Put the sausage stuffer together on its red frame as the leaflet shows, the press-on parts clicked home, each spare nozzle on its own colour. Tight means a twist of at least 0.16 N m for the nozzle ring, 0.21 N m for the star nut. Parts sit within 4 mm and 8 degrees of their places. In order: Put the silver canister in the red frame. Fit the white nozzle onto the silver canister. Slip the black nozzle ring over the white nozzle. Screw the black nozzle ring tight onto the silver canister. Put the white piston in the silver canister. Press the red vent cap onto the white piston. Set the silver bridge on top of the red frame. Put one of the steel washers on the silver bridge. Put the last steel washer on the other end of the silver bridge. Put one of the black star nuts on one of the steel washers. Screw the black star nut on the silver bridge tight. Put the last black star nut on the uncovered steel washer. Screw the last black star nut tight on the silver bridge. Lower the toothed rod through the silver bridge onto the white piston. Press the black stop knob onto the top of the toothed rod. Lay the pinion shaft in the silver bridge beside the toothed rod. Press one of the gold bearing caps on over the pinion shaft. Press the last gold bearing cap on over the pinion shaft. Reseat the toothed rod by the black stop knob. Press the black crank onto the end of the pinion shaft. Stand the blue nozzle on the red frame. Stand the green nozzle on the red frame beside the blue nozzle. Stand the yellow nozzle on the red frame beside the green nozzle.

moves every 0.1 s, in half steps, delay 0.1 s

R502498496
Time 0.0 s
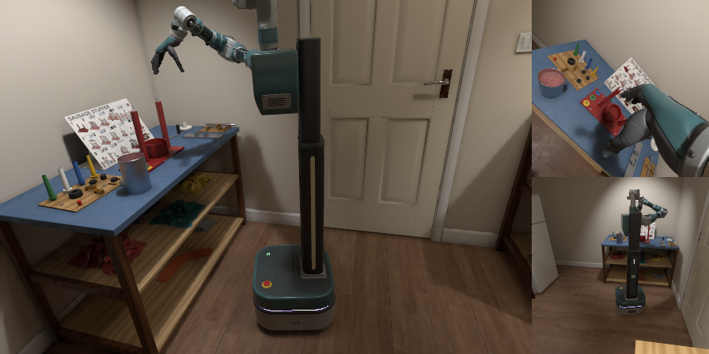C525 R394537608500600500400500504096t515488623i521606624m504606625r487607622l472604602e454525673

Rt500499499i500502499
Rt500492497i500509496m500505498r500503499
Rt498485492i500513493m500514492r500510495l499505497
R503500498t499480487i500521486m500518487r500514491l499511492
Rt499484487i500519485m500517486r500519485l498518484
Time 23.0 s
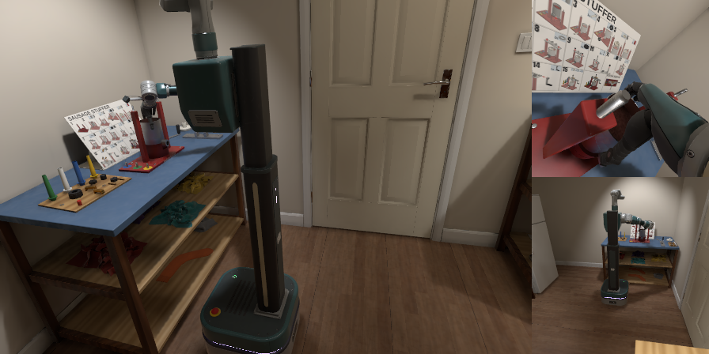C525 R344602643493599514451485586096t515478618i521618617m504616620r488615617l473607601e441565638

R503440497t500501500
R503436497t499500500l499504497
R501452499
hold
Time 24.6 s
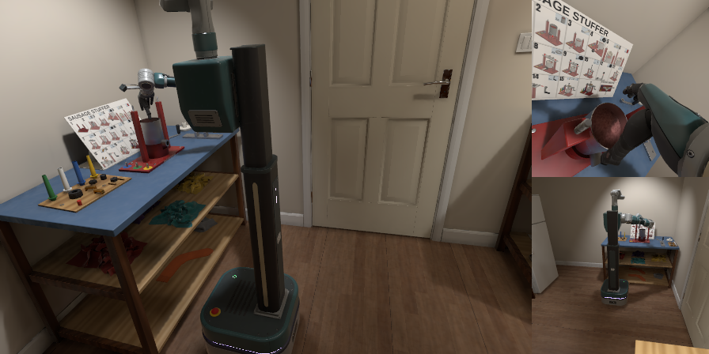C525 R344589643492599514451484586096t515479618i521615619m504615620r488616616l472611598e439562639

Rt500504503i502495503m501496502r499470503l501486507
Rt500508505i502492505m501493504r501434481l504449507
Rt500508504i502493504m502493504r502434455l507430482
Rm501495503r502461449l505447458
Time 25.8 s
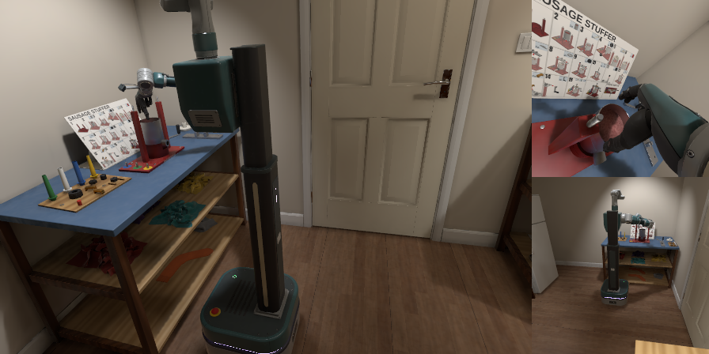C525 R342588638492599513442485580085t515497624i524596626m506597625r490540566l479539560e438562638

R488436427497452494500t500513500i500489500m500488500e489472503
R475450417494452494500t500514500i500489500m500488500
R458474406494456494500t500512500i500489500m500488500
R446498403494460494500t500502500i500496500m500496500
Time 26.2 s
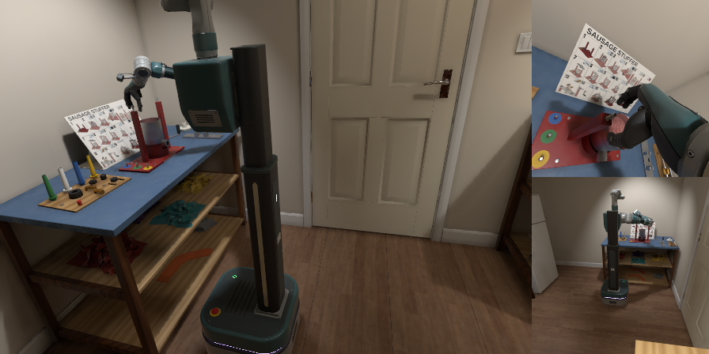C525 R339576622492599508418489556055t515512624i524582626m506582625r490540566l479539560e435557638

R439516405496466496500t501513498i499493499m500493499r500500498l500500499
R438524409497470497500t500501500i500496500m500497500r500501500l500499500
R435530412497472497500t500503500i500496500m500496500r500500501l500499500
R434536413496474499500t500509499i500494499m500495499r499500500l500500499e439512457
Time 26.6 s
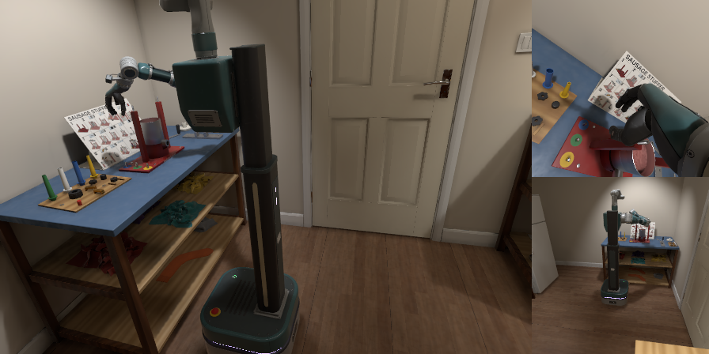C525 R326578603494600504406494533035t516523624i523573625m506573625r490540565l479539559e421560631

R434540416496476499500t500499500i500499500m500499500r500500501l500501500
R434542419497478500500t500498500
R432546420499478499500
R431548422499478499500
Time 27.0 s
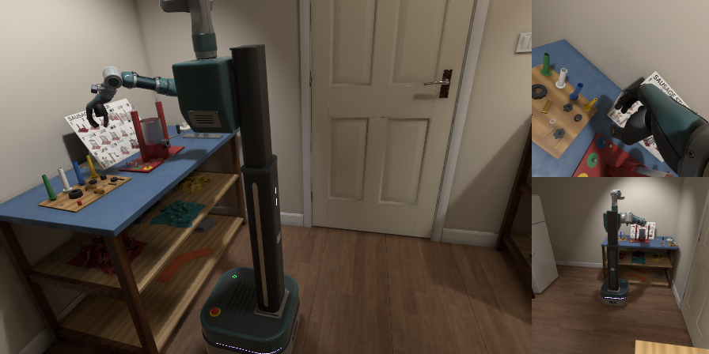C525 R311586585496600500401496516033t515523624i523571625m506571625r490540566l478539559e408562621

R431548422499478499500i500501500
R432550423497476500500r500500499
R432550423499476501500
R432548423500476500500
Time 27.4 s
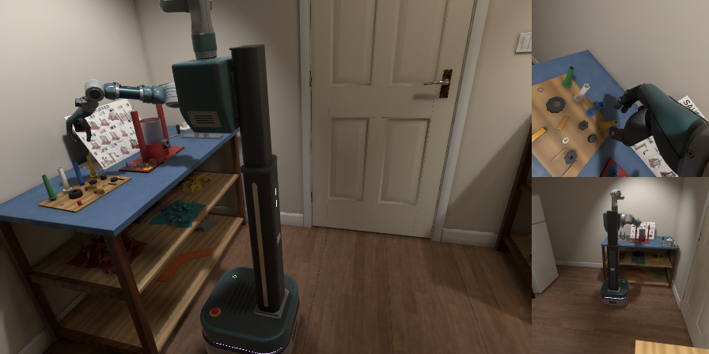C525 R296597568498600498400498499035t515522624i523572625m506572625r490540566l478539560e395565606

R435542423500476500500
R444536431501478501500
R458526445501484501500
R473514462501490501500
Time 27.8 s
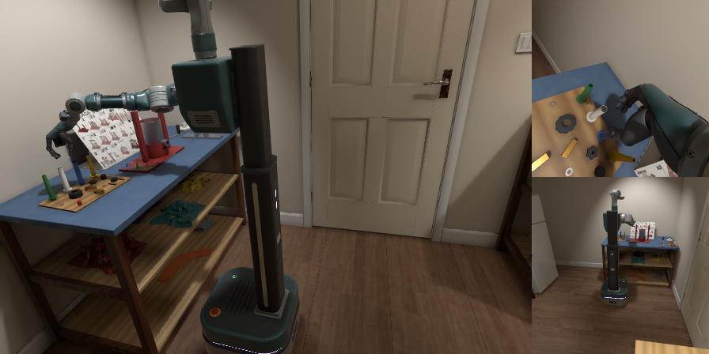C525 R283606553499600498402499481035t515522624i523572625m506572625r490540566l479539560e385564586

R490506482
R499500496500498503500
hold
hold
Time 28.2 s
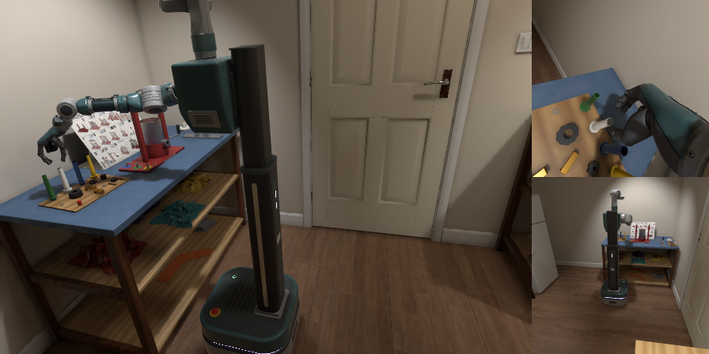C525 R279608548499600498403499476035t515522624i523572625m506572625r490540566l479539560e382563578

R504514499
R506528497
R506542500
R504544499500502500500e500508486
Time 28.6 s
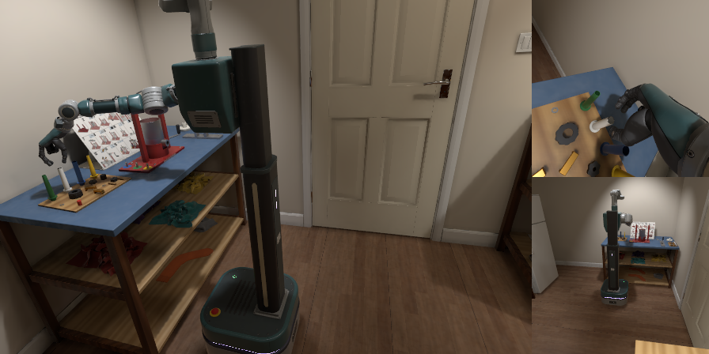C525 R279611548498600498403498476035t515522624i523572625m506572625r490540566l479539560e383564578

R504538499e498502490
R503526497
R504514499
hold
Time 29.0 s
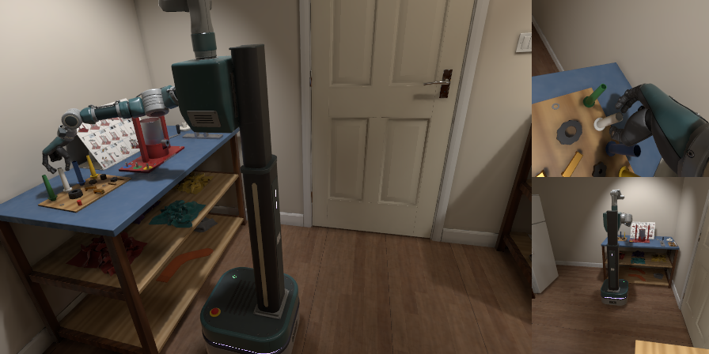C525 R279619548499600498403498477035t515522624i523572625m506572625r490540566l479539560e383566577

hold
Rt500502500i500497500m500498500
Rt500504500i500495500m500496500
Ri500495500m500496500
Rt500503500i500495500m500496500
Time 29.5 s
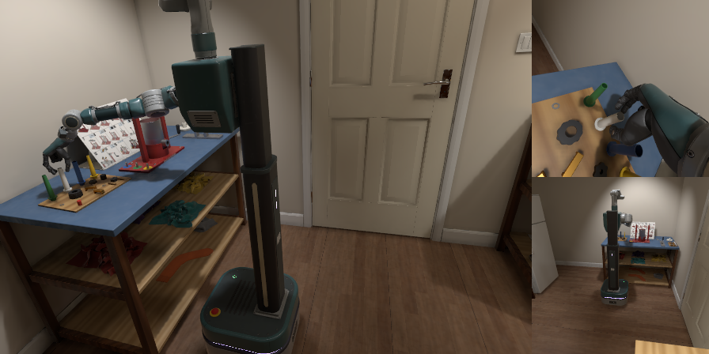C525 R279620548499600498403498477031t515523624i523569625m506570625r490540566l479539560e383566577

Rt500503500i500495500m500496500
Ri500495500m500496500
Rt500503500i500495500m500496500
Rt500503500i500495500m500496500
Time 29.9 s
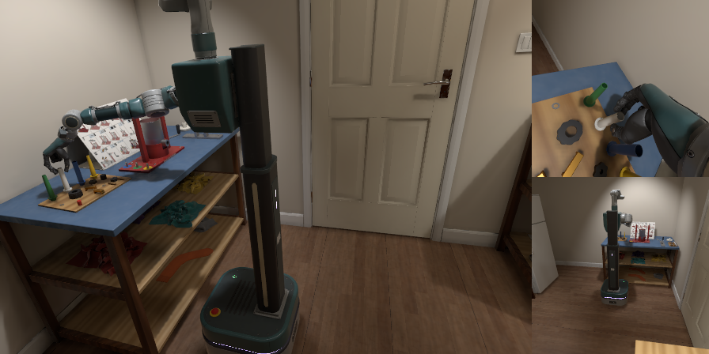C525 R279620548499600498403498477022t515527624i523563625m506565625r490540566l479539560e383566577

Rt500503500i500495500m500496500
Rt499503500i500494500m500496500
Rt500499500i500499499m500496500
Rt500499500i500500499m500496500
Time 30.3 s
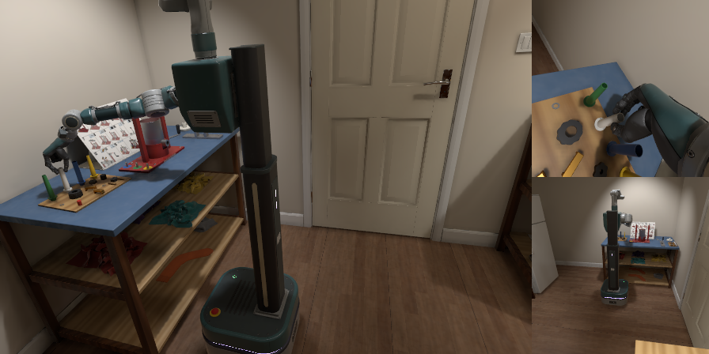C525 R279620548499600498403498477015t515529624i524558626m506560625r490540566l479539560e383566577

Rm500495500
Rm500495500
Rt500503500m500500499
Rt500509498i499498499m500499498r500500499l500500499
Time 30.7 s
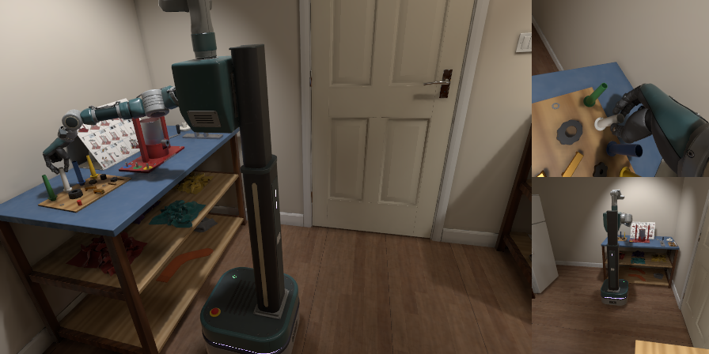C525 R279620548499600498403498477014t515527624i524558625m506555626r490540566l479539560e383566577

Rt500510498i499497499r500500497l501500497
Ri499496499m500497499
Rt501509498i499495499m500495498r500500497l501501497
Rt501510497i499494498r500500497
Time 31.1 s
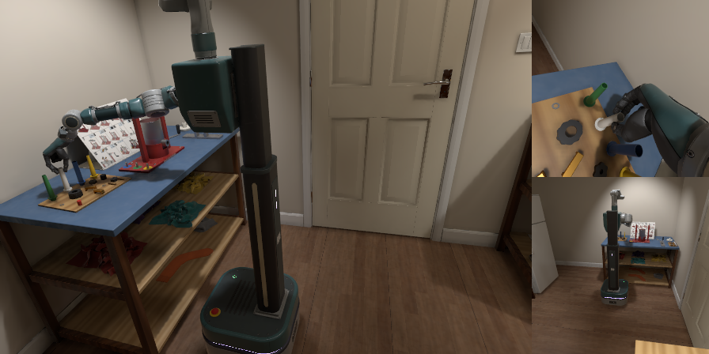C525 R279620548499600498403498477012t515531624i523558625m506556625r490540563l479539557e383566577

Rl500500498
Rt501511497i499493498m499494498r500500497l500500498
Rl500500498
hold
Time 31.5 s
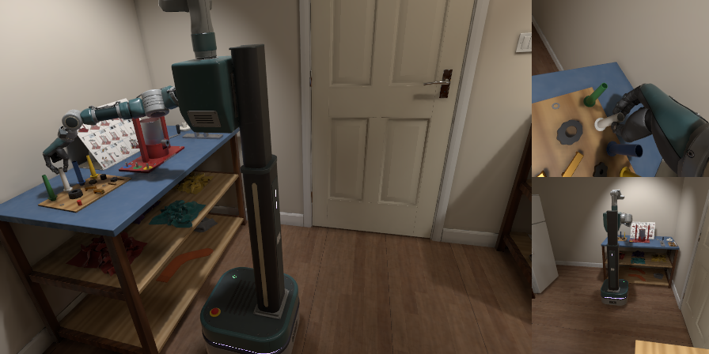C525 R279620548499600498403498477010t515531624i524558625m506555625r490540560l479540554e383566577

R504498501r500501497l500501498
hold
hold
Rr499501499l500501499
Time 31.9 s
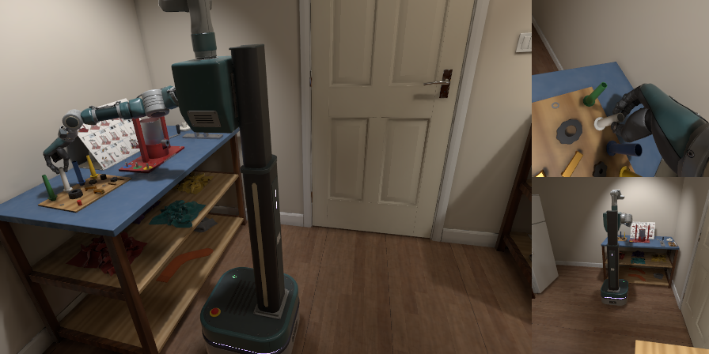C525 R279620549498600498403498477010t515531624i524557625m505555625r490541557l478541552e383566578

hold
R503488497
R504468499t500511497r500502499
R507452498
R514448503501498501500
R531454508506498506500
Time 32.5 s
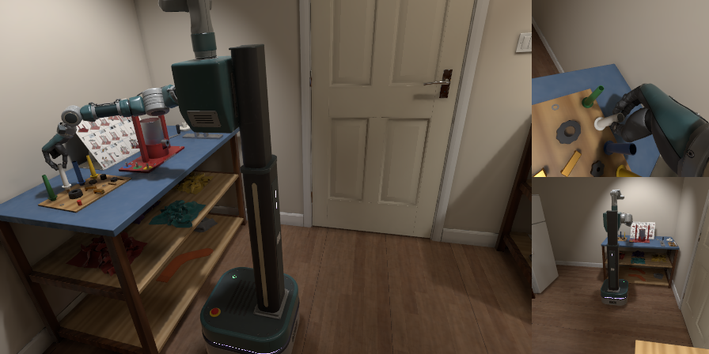C525 R280615549498600498403498477010t515531624i524557625m505555625r490543556l478542551e383565580

R554466516509496511500
R578480526512494517500t501512497
R592490534513492521500t501514496i499493497m500494497e569526609
R598498540514492522500t501515496i498492497
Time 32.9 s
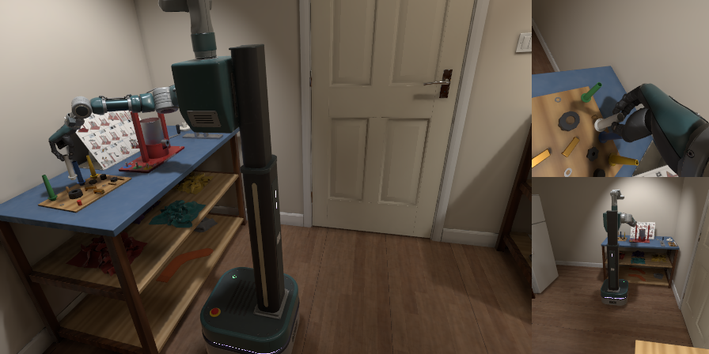C525 R289607553490599504404491474010t515531624i524557625m505555625r490543556l478542551e391568597

R597506544514492522500t501516495i498491497m500493497
R590512551516492524500
R584518560517492525500
R577520564519490527500
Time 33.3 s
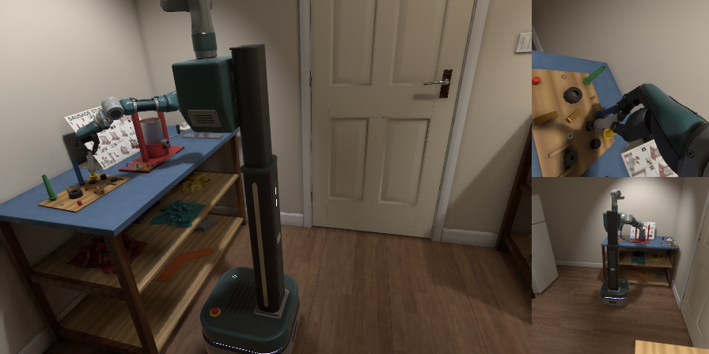C525 R309607563472595514408478468010t515531624i524557625m506555625r490543556l478542551e409573617

R567520563519490529500
R556518554516490527500
R542516540514492520500
R526510525510496513500t501513496i499492497m500494497
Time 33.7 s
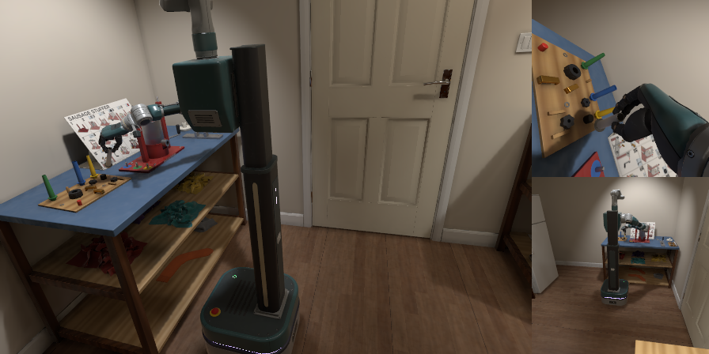C525 R322611577452585523417464458010t515531624i524557625m506555625r490543556l478542551e430577629

Rt500510497i499493497m500496497
R503500500501500501500
Ri498494498m500496498
Rt501511497
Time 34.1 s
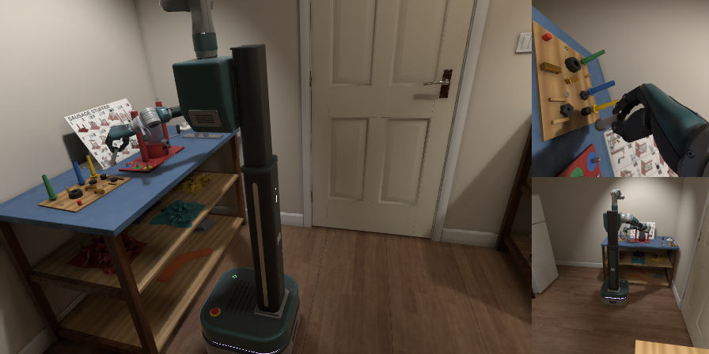C525 R325612581447581526420461455010t515531624i524557625m506555625r490543556l478542551e436578631

R501494499e500490503
R501480499e500476503
R501464499e500462503
R501456496e501458501
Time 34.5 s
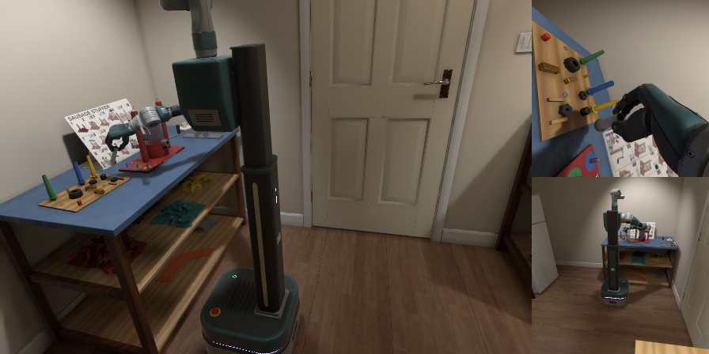C525 R325610581447581526419461455010t515531624i523557625m506555625r490543556l478542551e436576631

R500458497e500458500
R500470497e503470500
Re501486501
hold
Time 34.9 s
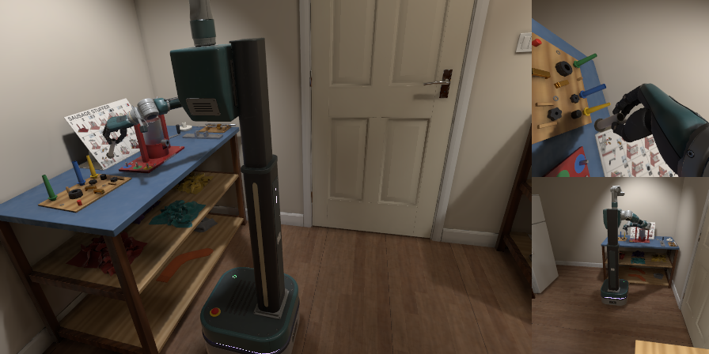C525 R325602581447581526419461455010t515531624i523557625m506555625r490543556l478542551e436568631

hold
hold
hold
R523506505507506507500
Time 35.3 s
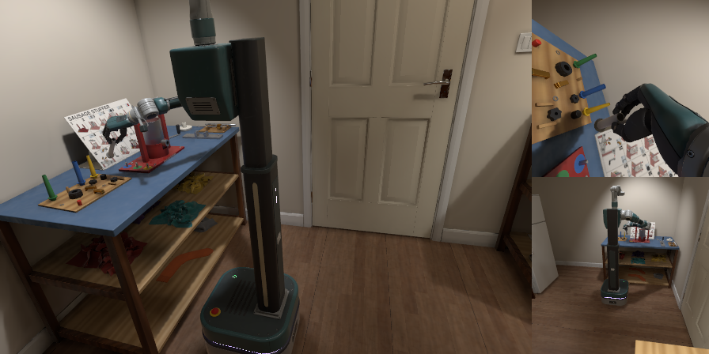C525 R325602581447581526419461455010t515531624i523557625m506555625r490543556l478542551e435568631

R547516518516510513500
R574528524523512514500i499492497m500495498
R588534527526514517500t501513496m500494497
R598540525527512518500t502515496i498491497m500493497
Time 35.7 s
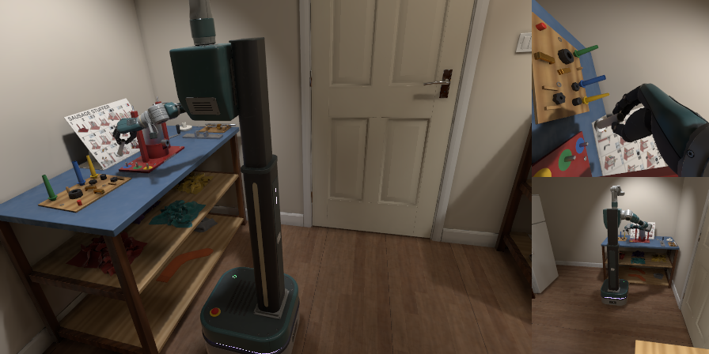C525 R336606586443572539419460456010t515531624i524557625m506555625r490543556l478542551e444572631

R601542525527510518500t502516496e589510503
R601542528527506518500t502516495i498491496e586496506
R601544531526504519500e582488507
R600544538526500519500e575478509
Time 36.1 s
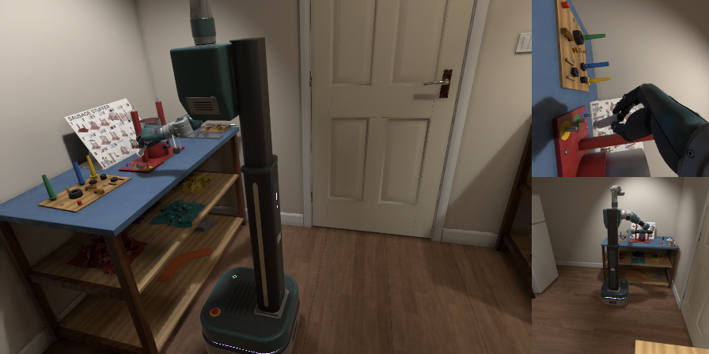C525 R357615593437555555422458454010t515531624i524557625m507555625r490543556l478542551e463574632

R597542544527496521500e565468510
R591542555526490522500
R586540564523482525500
R577534578523474528500
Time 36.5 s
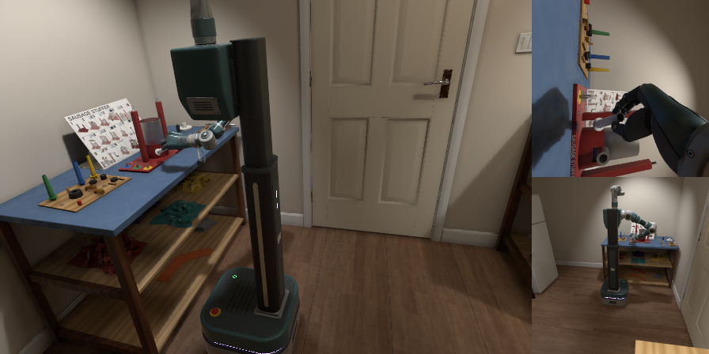C525 R376623604428534560431456443010t515532624i524557625m507555625r490543556l478542551e477568634

R571528585520468531500
R558522590515462531500
R545518586510460530500
R528508572506466525500
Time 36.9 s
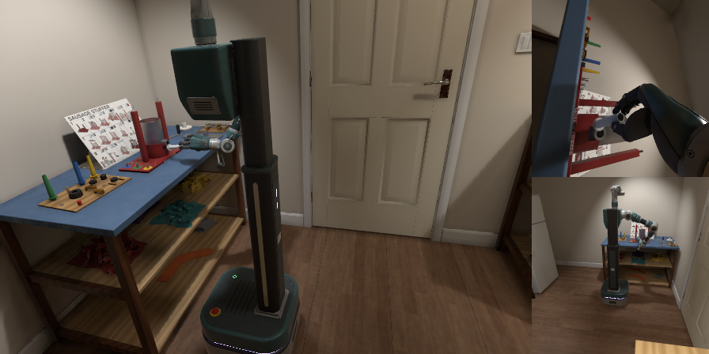C525 R389628622410509543458452423010t515532624i524557625m507555625r490543556l478542551e481562636

R513504549503474517500
R503500525502486510500
Rt501512496i498492497m499494497
Rt501510498i498493498m499495498
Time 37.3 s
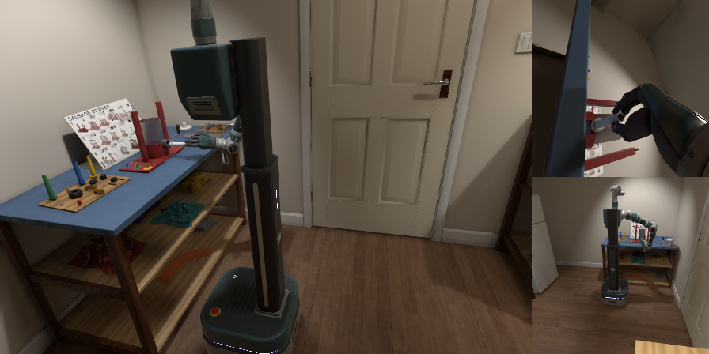C525 R392629631404498528476450417010t515532624i524557625m507555625r490543556l478542551e478566635

R500498497500502500500
hold
R501498499t501511497m500496498
hold
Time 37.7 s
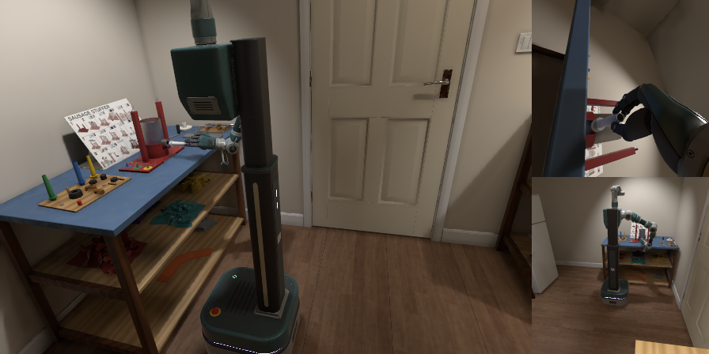C525 R392629631404498529476450417010t515531625i524557625m506555625r490543556l478542551e478566635

R499498499
hold
hold
hold
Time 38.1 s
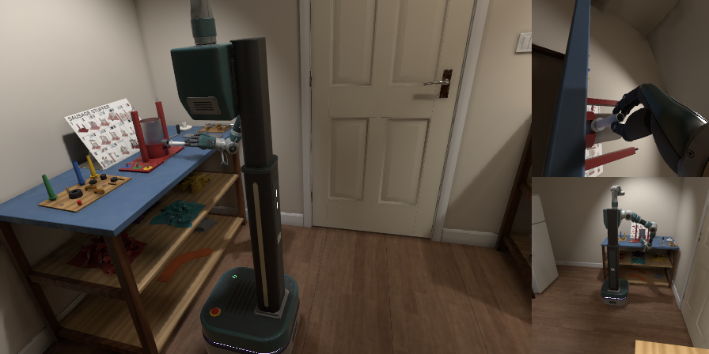C525 R392629631404498529476450417010t515531624i524557625m506555625r490543556l478542551e478566635

R499496496500502500500
R494496494500504500500
R491496497501504501500
R490498499
R489498500
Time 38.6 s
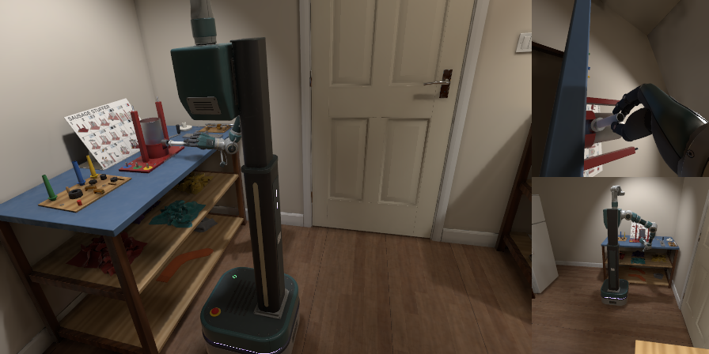C525 R391628631405498531474450417010t515531624i524557625m506555625r490543556l478542551e478566635

R490498502
R490498502
R492498500
R489498500t501511497
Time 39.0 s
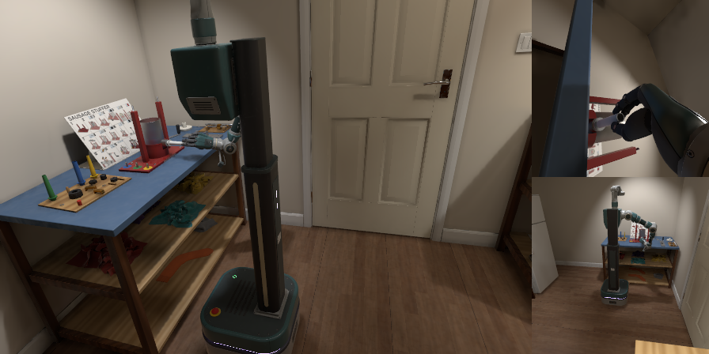C525 R388628632405498531474450417010t515531624i524557625m506555625r490543556l478542551e477567635

R486498503t501513496i498491497m500495498
R482498505t501515495i498491496m500494497
R480498506t501515495i498490496
R499500499500500500500
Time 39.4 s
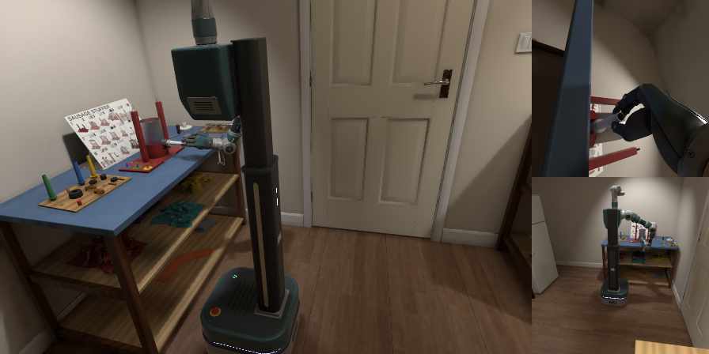C525 R388628632405498531474450417009t515532624i524557625m506555625r490543556l478542551e477567635

hold
hold
R499498499
hold
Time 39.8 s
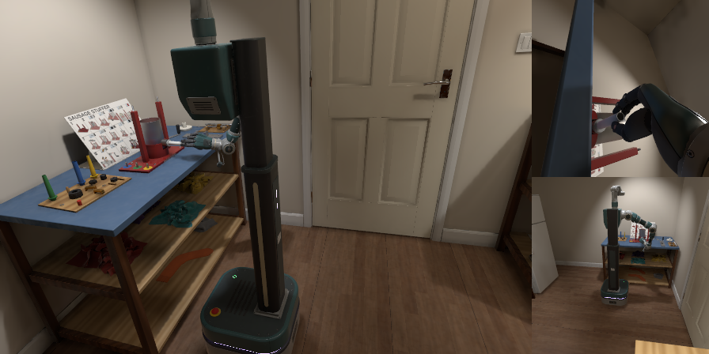C525 R387629632405498531474450417010t515532624i524558625m506555625r490543556l478542551e477567635

hold
Rt500510497i498492497m500495498
R499498499500502500500t500509498
R493496502
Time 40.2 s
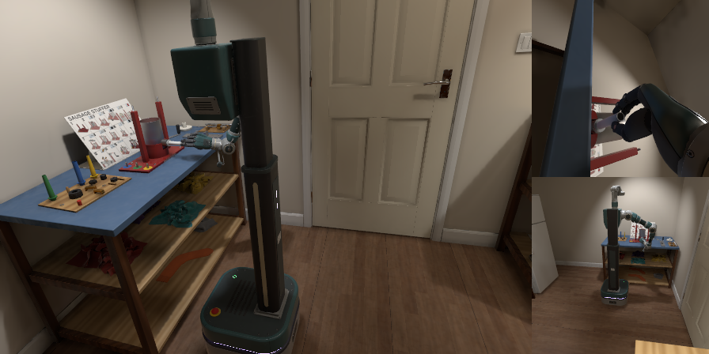C525 R387628632405498531474450417010t515532624i524558625m506555625r490543556l478542551e477567635

R490496502
R490498502
R492500500
R490498502t501512496
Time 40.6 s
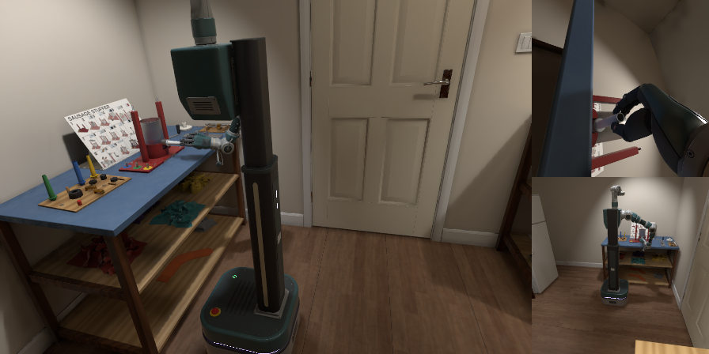C525 R386628633405498532474450418010t515530624i523557625m506554625r490543556l478542551e476567635

Rt501514496i499492497
Rt501516495m499495498
R493498499t501517495i499492497
Ri498492497
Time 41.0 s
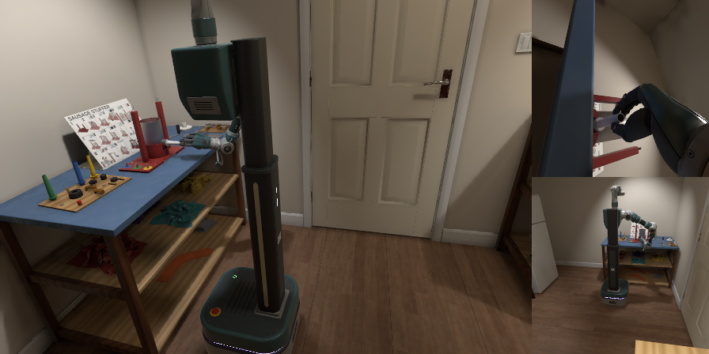C525 R385628633405498532474450418010t515531624i524556625m506554625r490543556l478542551e476568635

hold
R496498499
R497498497
R500498497
R501498496
R503498497
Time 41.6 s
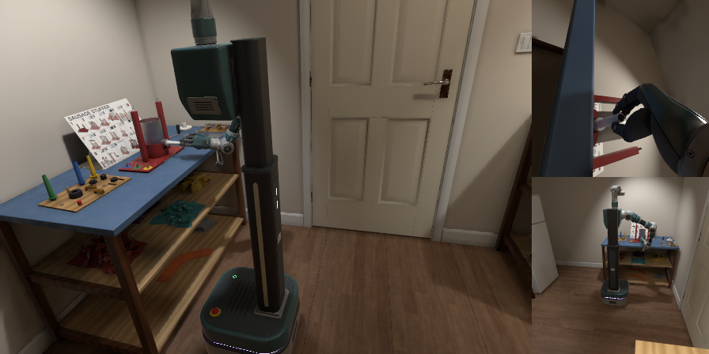C525 R385628633405498532474450418009t514531624i524556625m505554625r490543556l478542551e476568635

R504498496
Rt502511497i499494498m501497499
hold
Rm500497498
Rt501511497
Rt501509497i499495498m500497498
Rt500503499i499498499m500499500
Rt500499500i500501500m500500501
Rt500499500i500501500m500501500
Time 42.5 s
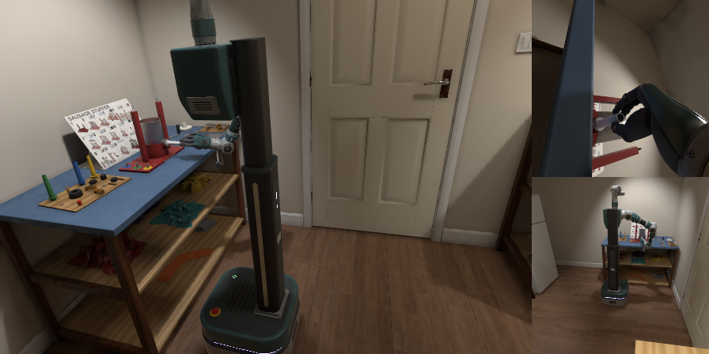C525 R385628633405498532474450418011t515530624i524557625m506555625r490543556l478542551e476567635

Rt500498500i500502500m500502500
Rt500498500i500502500m500503500
Rt500495500i500507500m500508500r500499501l500499501
Rt500494500i500509500m500514499r500499502l500500503
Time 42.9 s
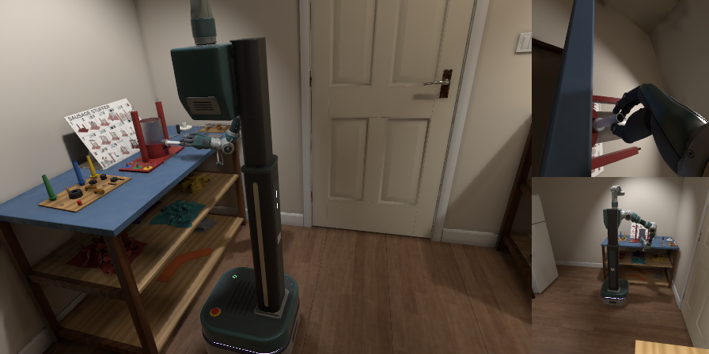C525 R386628632405498532474450418016t515528624i524559625m506557626r490543556l478542551e476567635

Rt500497500i500508500m500511500r500498506l500499504
Rm500506500r500499504l501498506
R506498497t500501500m500501500r500498506
R523498491r500499505l500500502
